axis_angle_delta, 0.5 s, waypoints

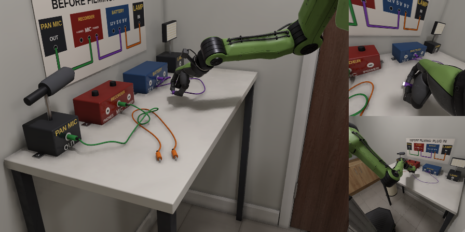R 439 -448 36, 41 7 -91, 25 -97 4, 0, tips 14 37 106, 19 58 109, 7 44 64, -11 43 56. Base. Camera 451 580 419, -1 -91 -41, -100 2 -2

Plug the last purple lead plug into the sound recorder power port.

position: 0.0 0.0 -1.2; rotation: 0.45 0.14 -0.88 0.3; thumb: 0.2 0.6 -0.3; index: 0.1 -0.6 -0.3; middle: 0.0 0.0 0.0; ring: 0.0 0.0 -0.1
base: 0.0 0.0 0.0
